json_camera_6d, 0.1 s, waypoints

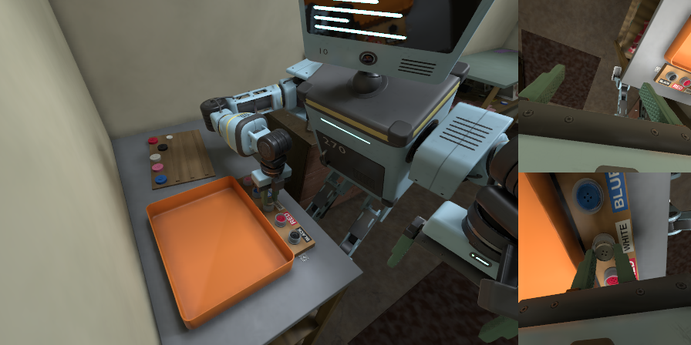R 33 85 768, -3 76 65, 87 -29 39, 26. L 244 162 327, -2 76 64, -62 -52 59, 110. Base. Camera 628, 3 -76 -65
{"right": {"position": [0.033, 0.085, 0.768], "rotation": [-0.487, -0.579, 0.654, 0.873, -0.294, 0.390], "gripper": 0.026}, "left": {"position": [0.244, 0.162, 0.327], "rotation": [-0.784, 0.386, -0.486, -0.620, -0.517, 0.590], "gripper": 0.110}, "base": [0.000, 0.000, 0.000]}

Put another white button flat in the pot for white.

{"right": {"position": [0.032, 0.088, 0.770], "rotation": [-0.487, -0.581, 0.652, 0.873, -0.306, 0.380], "gripper": 0.037}, "left": {"position": [0.244, 0.161, 0.328], "rotation": [-0.784, 0.386, -0.485, -0.620, -0.522, 0.586], "gripper": 0.110}, "base": [0.000, 0.000, 0.000]}
